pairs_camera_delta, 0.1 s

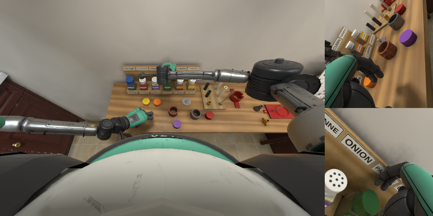R 32 -184 646, 20 25 95, 6 -97 25, 55, tips 15 11 125, 24 82 125, 6 81 125, -10 40 66, -21 39 59. L -94 69 586, 9 17 98, -84 54 -1, 53, tips 15 -13 124, 24 -81 125, 6 -81 125, -10 -40 66, -21 -39 60. Base. Head 0 63. Camera 1434, 0 -44 -90

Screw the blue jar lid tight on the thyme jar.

R: position x=+1 y=+4 z=+13 rotation rx=-0.1 ry=+0.0 rz=+0.0 grip=+1 thumb thumb_x=+0 thumb_y=-1 thumb_z=+0 index index_x=+0 index_y=+0 index_z=+0 middle middle_x=+0 middle_y=+1 middle_z=+0 ring ring_x=+0 ring_y=+0 ring_z=+0 little little_x=+1 little_y=+0 little_z=+0 | L: position x=+0 y=+0 z=+0 thumb thumb_x=+0 thumb_y=+0 thumb_z=+1 middle middle_x=-1 middle_y=+0 middle_z=+0 ring ring_x=+0 ring_y=+0 ring_z=+0 little little_x=+0 little_y=+0 little_z=+0 | base forward=+0 left=+0 turn_left=+0.0
